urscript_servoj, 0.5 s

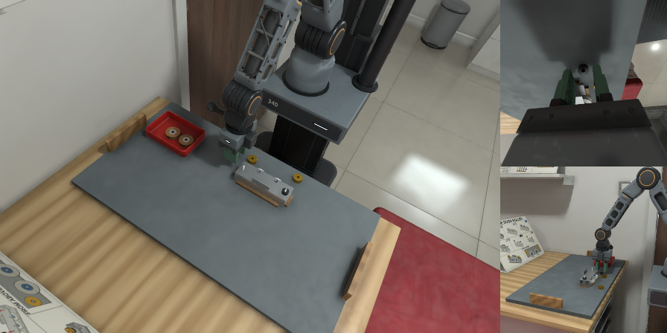R joints 4 27 122 1 31 -94, 437 -25 51, 0 0 -100, -100 0 0, 30. Torso joints 461. Camera 948 244 726, -57 -25 -78, -52 84 12
servoj([0.0700, 0.4628, 2.1358, 0.0098, 0.5385, -1.6480])
rq_move(172)
set_torso([0.461])

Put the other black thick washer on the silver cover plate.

servoj([0.0695, 0.5000, 2.1302, 0.0053, 0.5060, -1.6434])
